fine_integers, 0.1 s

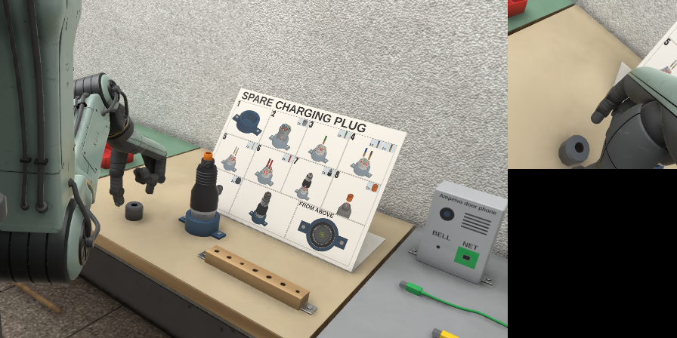R 473 170 61, 0 0 -100, 99 -16 0, 43, tips 20 14 149, 20 98 150, 8 53 89, -13 49 80. Camera -284 -412 504, 86 36 -36, 42 -90 12
47296,16958,6057,-23875,-20417,-22,4293,1955,1353,14858,1966,9848,14994,802,5264,8942,-1329,4858,7965

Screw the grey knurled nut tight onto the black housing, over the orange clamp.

47306,16961,4998,-23894,-20431,-80,3779,1955,1803,14858,1966,9448,14994,803,5219,8915,-1329,4857,7975
